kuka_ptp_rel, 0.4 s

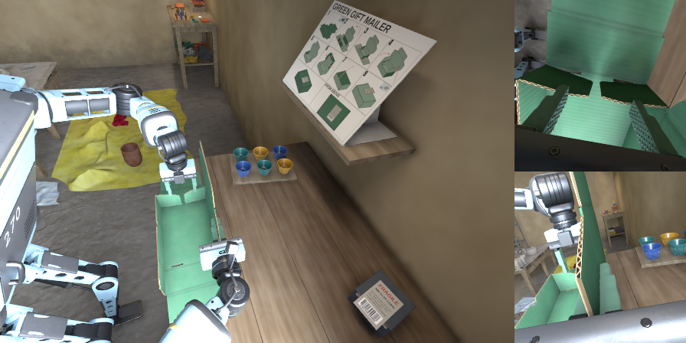R joints 81 41 -76 78 -12 53 -106, 545 -88 946, 2 100 0, 100 -2 1, 2. L joints 98 35 -85 106 -104 89 -22, 465 140 864, 0 -1 -100, 100 -3 0, 75. Torso joints 430. Base. Camera 493 -507 1553, 26 67 -69, 95 -31 6

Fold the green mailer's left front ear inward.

R: PTP_REL {A1 -0.15, A2 0.08, A3 0.10, A4 0.40, A5 -0.13, A6 -0.39, A7 -0.32}
R: GRIP(40.5)
L: PTP_REL {A1 -0.04, A2 -0.89, A3 -0.31, A4 -0.28, A5 -0.20, A6 -0.16, A7 0.67}
L: GRIP(76.0)
